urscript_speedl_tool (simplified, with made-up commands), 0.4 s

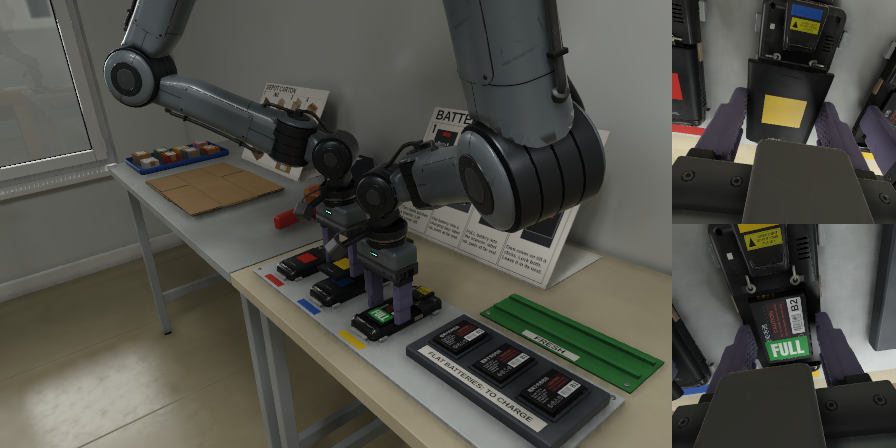R 52 461 705, 0 100 -1, 58 -1 -82, 57. L -17 432 821, 0 100 0, 58 0 -82, 66. Base. Camera 489, -3 40 92, 100 8 0

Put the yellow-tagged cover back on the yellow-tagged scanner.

right: speedl(in_tool([0.000, 0.012, -0.076, 0.00, 0.00, 0.00]), a=5)
right: rq_move(100)
left: speedl(in_tool([0.000, 0.000, 0.000, 0.00, 0.00, 0.00]), a=5)
left: rq_move(102)
set_base([0.000, 0.000, 0.000])
